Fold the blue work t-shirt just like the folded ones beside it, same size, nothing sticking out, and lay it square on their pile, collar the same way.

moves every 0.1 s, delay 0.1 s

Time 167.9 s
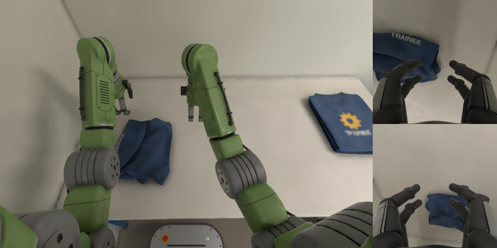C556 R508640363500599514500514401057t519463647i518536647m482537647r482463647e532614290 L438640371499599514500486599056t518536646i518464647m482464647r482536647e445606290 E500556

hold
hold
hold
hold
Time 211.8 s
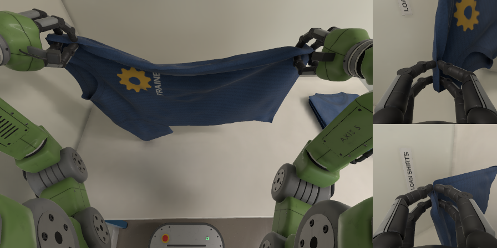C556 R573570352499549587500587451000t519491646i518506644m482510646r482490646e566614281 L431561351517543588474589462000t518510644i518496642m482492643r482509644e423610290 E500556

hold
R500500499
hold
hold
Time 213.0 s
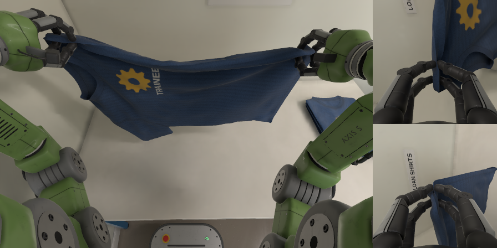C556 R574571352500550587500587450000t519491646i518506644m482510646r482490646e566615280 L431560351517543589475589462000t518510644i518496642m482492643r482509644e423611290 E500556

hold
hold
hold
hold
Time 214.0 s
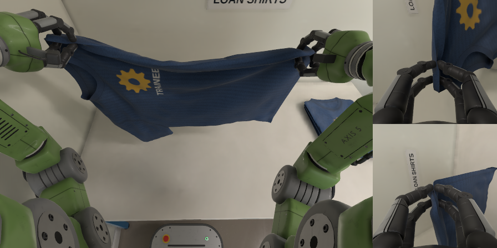C556 R574571351500550586500586450000t519491646i518506644m482510646r482490646e566614279 L431561350517543589475589462000t518510644i518496642m482492643r482509644e423610289 E500556

B454505502
B451505502
R499498495 L499498495 B457504501
B470503501
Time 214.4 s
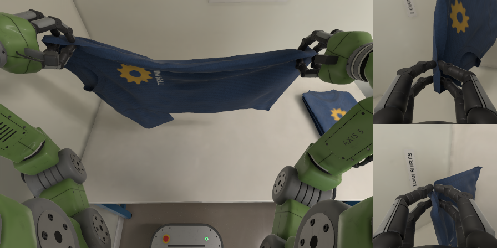C556 R574570351500549587500587451000t519491646i518506644m482510646r482490646e566614279 L431560350517542589475589462000t518510644i518496642m482492643r482509644e423610289 E500556

B487501501
hold
hold
hold
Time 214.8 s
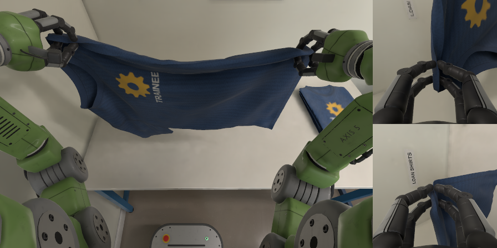C555 R574571353500550587500587450000t519491646i518506644m482510646r482490646e566614283 L431561352517543589475589462000t518510644i518496642m482492643r482509644e424611293 E500556

hold
hold
hold
hold
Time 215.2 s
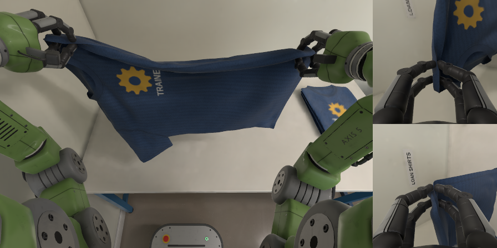C556 R574571351500550587500587450000t519491646i518506644m482510646r482490646e566614279 L431561350517543589475589462000t518510644i518496642m482492643r482509644e423610289 E500556

hold
hold
hold
hold
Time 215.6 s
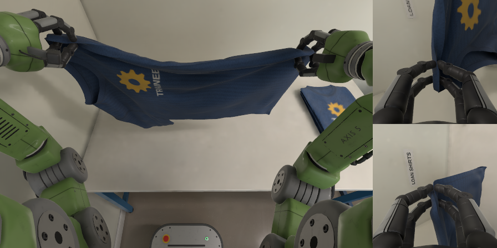C556 R574571352500550586500586450000t519491646i518506644m482510646r482490646e566614280 L431561351517543589475589462000t518510644i518496642m482492643r482509644e423610290 E500556

hold
hold
hold
hold
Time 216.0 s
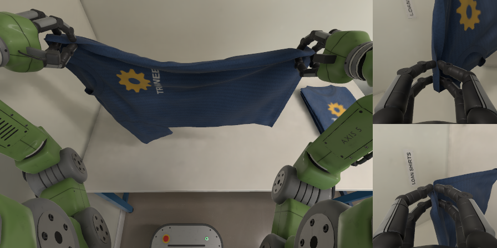C556 R574571352500550587500587450000t519491646i518506644m482510646r482490646e566614280 L431561350517543589475589462000t518510644i518496642m482492643r482509644e423610290 E500556

hold
hold
hold
hold
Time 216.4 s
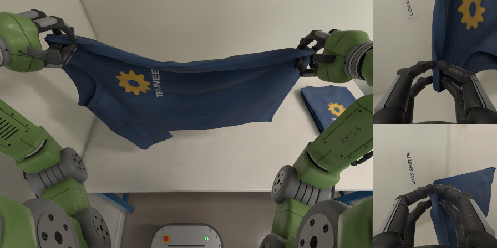C556 R574571352500550586500586450000t519491646i518506644m482510646r482490646e566614280 L431561351517543589475589462000t518510644i518496642m482492643r482509644e423610290 E500556

hold
hold
hold
hold
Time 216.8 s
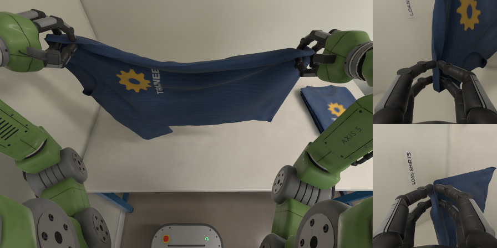C556 R574571352500550587500587450000t519491646i518506644m482510646r482490646e566614280 L431561351517543589475589462000t518510644i518496642m482492643r482509644e423610290 E500556

hold
hold
hold
hold
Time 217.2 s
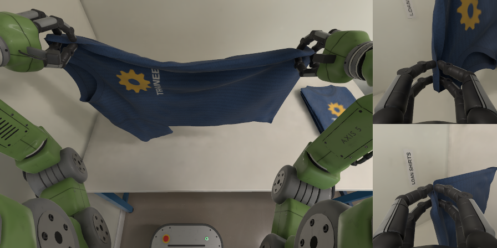C556 R574571352500550587500587450000t519491646i518506644m482510646r482490646e566614280 L431561351517543589475589462000t518510644i518496642m482492643r482509644e423610290 E500556

hold
hold
hold
hold
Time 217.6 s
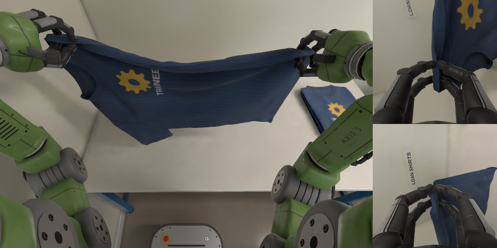C556 R574571352500550587500587450000t519491646i518506644m482510646r482490646e566614280 L431561351517543589475589462000t518510644i518496642m482492643r482509644e423610290 E500556

hold
hold
hold
hold
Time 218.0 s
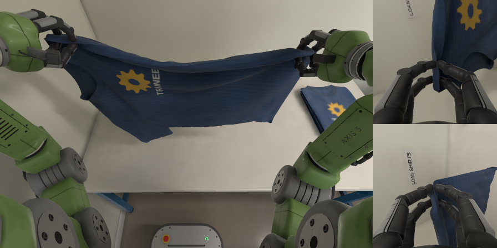C556 R574571352500550587500587450000t519491646i518506644m482510646r482490646e566614280 L431561351517543589475589462000t518510644i518496642m482492643r482509644e423610290 E500556

hold
hold
hold
hold
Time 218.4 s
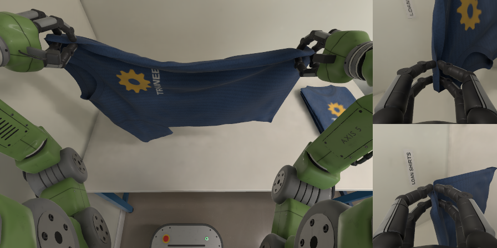C556 R574571352500550587500587450000t519491646i518506644m482510646r482490646e566614280 L431561351517543589475589462000t518510644i518496642m482492643r482509644e423610290 E500556

hold
hold
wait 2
R500500495 L500500495
R500502492 L500500491
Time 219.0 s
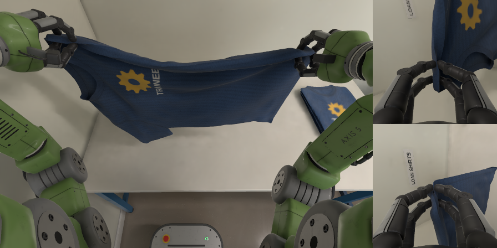C556 R574571352500550587500587450000t519491646i518506644m482510646r482490646e566614280 L431561351517543589475589462000t518510644i518496642m482492643r482509644e423610290 E500556

R500504486501500500500 L500501485501500500500
R501507481 L500503480
R501510478 L500505477
R500515477501500500500 L500508476
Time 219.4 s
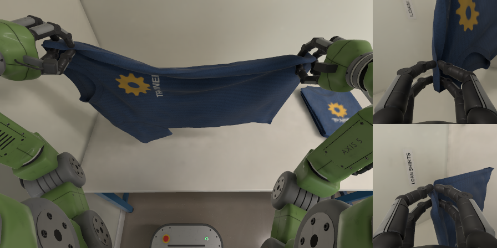C556 R574573346500549587500587451000t519491646i518506644m482510646r482490646e565617276 L431562345517542589475589463000t518510644i518496642m482492643r482509644e422612286 E500556

R501520479 L500513483
R501523485499500500500 L500518492498501500500
R500527495496500500500 L500525501494501500500
R500531503494500501500 L500531507490500500500
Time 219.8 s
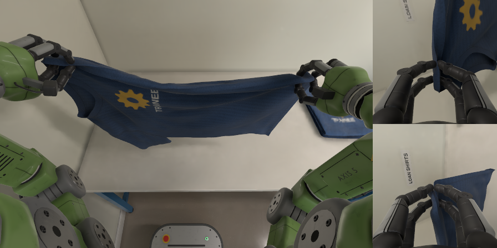C556 R574581339500548588500588452000t519491646i518506644m482510646r482490646e564625269 L431567339517543589474589462000t518510644i518496642m482492643r482509644e422617281 E500556

R501533508491500501500 L500533510489500500500
R501534510489500500500 L500532511490500500500
R500533511489500500500 L500530511490500500500
R500532511490500500500 L500530512491499500500
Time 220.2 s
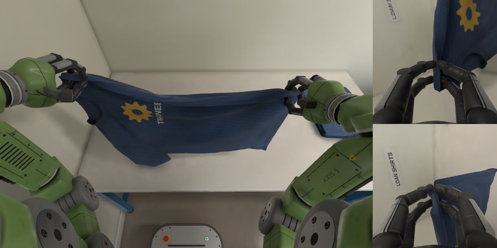C556 R574598342500561579500579439000t519491646i518506644m482510646r482490646e558630264 L431584343518557580474581448000t518510644i518496642m482493643r482509644e432622275 E500556

R500531512491500500500 L500530513492499500500
R500530514492501500500 L500529515493500500500
R500529516493501500500 L500526516494500500500
R500528518493500500500m500465478 L500524517494500500500
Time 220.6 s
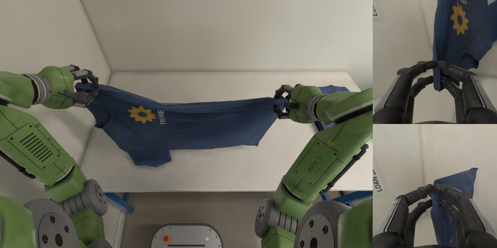C556 R574611347500570571500571430000t519491646i518506644m482510646r482491645e557631265 L431596349518566573475575439000t518510644i518496642m482493643r482509644e435625275 E500556

R500525520494500500500 L500523520495500500500
R501523522496500500500 L500520523497500500500e502504508
R501521525497500500500e501502507 L500519525497499500500e502504510
R500520526497500500500e501502515 L500518525497499500500e501503506
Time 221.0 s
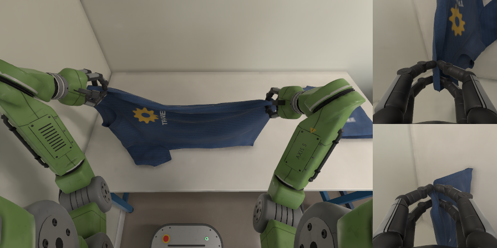C556 R574624358500577564500564423000t519491646i518506644m482510646r482491645e557632270 L431608360518572568475570433000t518510644i518496642m482493643r482509645e436627279 E500556

R500519527498500500500e502502511 L499518525498500500500e501505513
R500520526498500500500 L500520524498500500500
R500521525498501500500 L500520524498500500500
R500522524498501500500 L500521523498500500500
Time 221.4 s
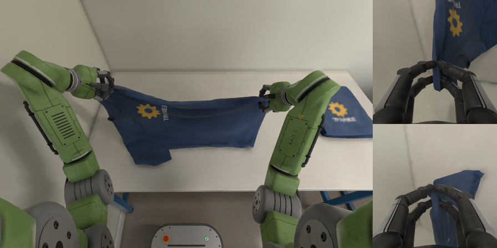C556 R574631369499580560500560420000t519491646i518506644m482510646r482491645e557631274 L431615370518574565475567430000t518510644i518496642m482493643r482509645e436628284 E500556

R500522524498500500500 L500521522498499501500
R500522523498500500500 L500521520
R500520519499500500500 L500519518499500500500
R500518516499500500500 L500517516
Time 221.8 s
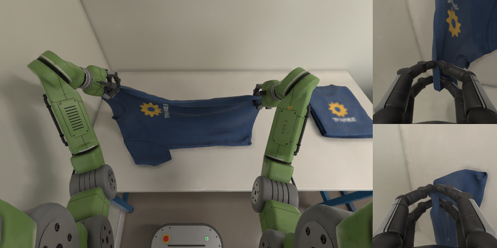C556 R574642380500582557500557418000t519491645i518506644m482510646r482491645e558632281 L431625380517577562474564428000t518510644i518496642m482493643r482509645e437629287 E500556

R500514513 L499513512499500500500r500469481
R501510510 L499510509
R501507506 L500506505
R500503503500500500500 L500503502
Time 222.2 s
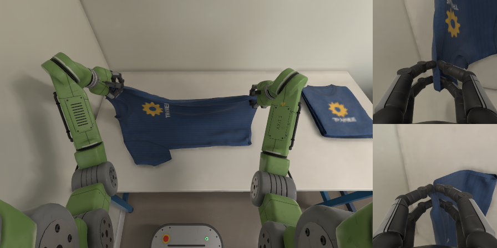C556 R574649386500583556500556417000t519491645i518506644m482511646r482491645e558632284 L431632387517578560474563426000t518510644i518496642m482493643r482509645e437630290 E500556

R500501500 L500501500
hold
hold
hold
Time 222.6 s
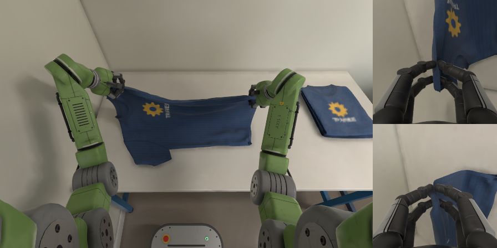C556 R574650387500583555500555417000t519491645i518506644m482511646r482491645e558632285 L431633387517578560474563427000t518510644i518496642m482493643r482509645e437630290 E500556

hold
hold
hold
hold
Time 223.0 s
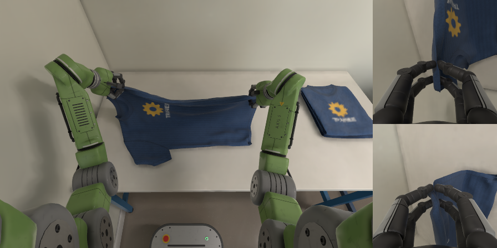C556 R574650387500583556500556417000t519491645i518506644m482511646r482491645e558632285 L431633387517578561474563427000t518510644i518496642m482493643r482509645e437630290 E500556

hold
R500501501 L500502502500499501500
R500504504 L500505505499497502500
R500509509500501499500 L501511511499496503500
R500512514 L501516517499494504500
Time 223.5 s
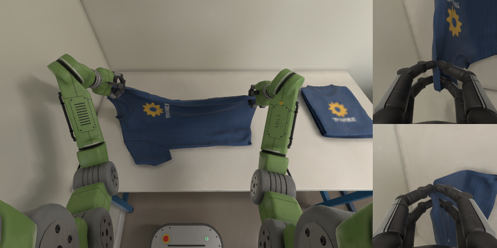C556 R574652389500583555500555417000t519491645i518506644m482511646r482491645e558632286 L431635389514579560475562425000t518510644i518496642m482493643r482509645e439630291 E500556

R500516517500501499500 L501520522498493505500
R500518519501502498500t500523487 L501523524498493506500
R500519519501502498500 L501525524499493506500
R500519519501501498500 L501525524500494505500
